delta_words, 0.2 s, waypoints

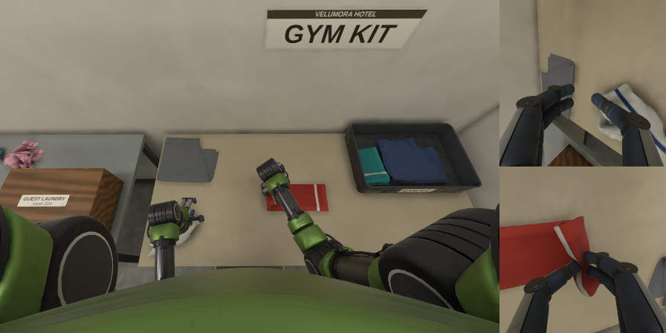R 92 926 319, -22 98 0, -98 -22 0, 1, tips 0 -9 143, 12 9 146, -12 10 145. L -235 847 228, 7 79 61, 1 61 -79, 25, tips 0 21 145, 12 -20 146, -12 -20 146. Base. Head 0 64. Camera 1028, 0 90 44, 100 0 0

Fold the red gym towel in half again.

R right 29 up 19 tipleft 2 close 1t500526484i500476487m500479489 L right 0 close 1t500500500i500500500m500499500
